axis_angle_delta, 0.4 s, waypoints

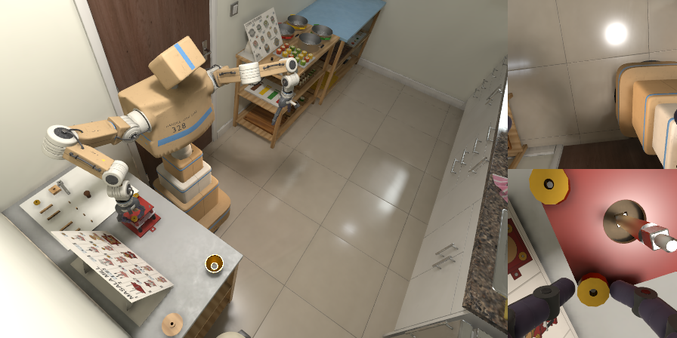R 256 -477 144, 0 0 -100, 30 95 0, 27, tips 0 -22 146, 0 22 146. L 385 414 254, 0 0 -100, 0 -100 0, 126, tips 0 75 146, 0 -74 147. Base. Camera 933 -660 1305, -32 52 -79, 77 63 10

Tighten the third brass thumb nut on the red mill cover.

right position: 0.0 0.1 0.0; rotation: 0.00 -0.01 1.00 54.7; gripper: 2.7; thumb: 0.0 0.0 0.0; index: 0.0 0.0 0.0
left position: 0.0 0.0 0.0; rotation: -0.54 0.84 -0.03 0.1
